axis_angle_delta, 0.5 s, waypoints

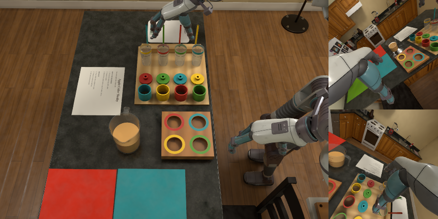R 697 58 314, 0 0 -100, 100 0 0, 119, tips 21 -14 152, 30 130 154, 6 130 155. L 398 515 336, 0 0 -100, -100 0 0, 119, tips 21 14 152, 30 -130 154, 6 -130 154. Base. Camera 632 921 1125, 6 -54 -84, -99 -12 1

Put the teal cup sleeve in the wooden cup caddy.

right position: 0.5 -0.4 -0.2; rotation: 0.68 0.69 -0.25 0.2; thumb: 0.0 0.0 0.0
left position: 0.5 -0.4 0.0; rotation: 0.70 0.71 -0.08 0.2
base: -2.9 2.1 0.0
